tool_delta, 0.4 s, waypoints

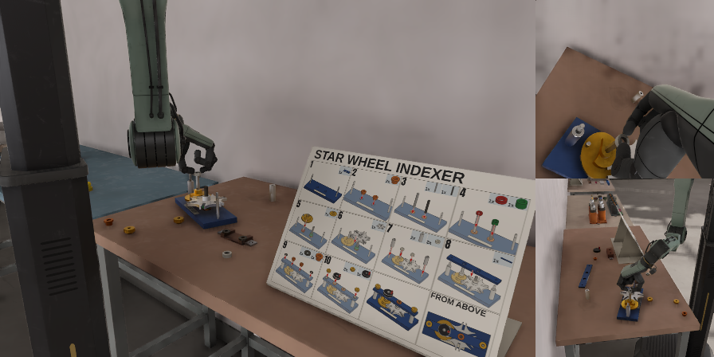R -214 333 1239, 0 100 0, 91 0 41, 7, tips 22 37 129, 24 71 131, 8 54 75, -14 51 67. Base. Camera 442, 0 27 96, 100 1 0

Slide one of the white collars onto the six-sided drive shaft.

R500500503500500500493t501507497i501493497m500500500r500500500 B500500500
